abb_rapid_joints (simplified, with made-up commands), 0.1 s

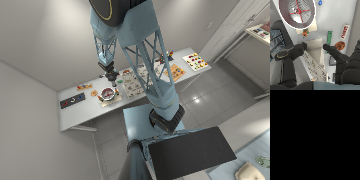R joints -36 28 -2 127 -8 22 43, 506 277 236, 9 -2 -100, 100 -3 9, 49, tips 0 -37 176, 30 125 157, 0 35 178, -30 125 157. Torso joints 702. Base. Camera 1 188 983, 44 -10 -89, -22 -97 0
MoveAbsJ [-36.0,28.3,-2.4,126.8,-7.6,21.7,42.8], v10, fine, tool0;
g_MoveTo 49.5;
Set_thumb [0.0,-37.3,176.2];
Set_index [30.3,124.6,157.0];
Set_middle [0.0,35.5,178.4];
Set_ring [-30.3,125.0,156.5];
Set_torso [701.9];
Set_base [0.0,0.0,0.0];

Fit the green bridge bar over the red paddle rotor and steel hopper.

MoveAbsJ [-36.0,31.5,-6.1,121.8,-6.9,23.7,46.4], v300, fine, tool0;
g_MoveTo 49.8;
Set_thumb [0.0,-37.5,176.1];
Set_index [30.3,124.3,157.3];
Set_middle [0.0,35.7,178.3];
Set_ring [-30.3,125.1,156.4];
